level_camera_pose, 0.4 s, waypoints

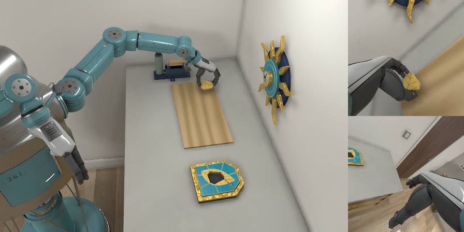R -278 647 490, 0 100 0, 71 0 -71, 96, tips 15 -12 123, 21 106 124, 4 106 125. L 132 902 1131, 0 100 1, -99 0 -17, 49, tips 15 -15 124, 24 -79 126, 6 -78 125. Camera 966, -1 70 71, 100 2 0
R431662373500600500571500429096t500500500i500500500m500500500 L533726533500600501401500483049t500500500i500500500m500500500

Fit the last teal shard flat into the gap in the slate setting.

R431662372 L533723503500600500403500477034t500493500i500505500m500502500
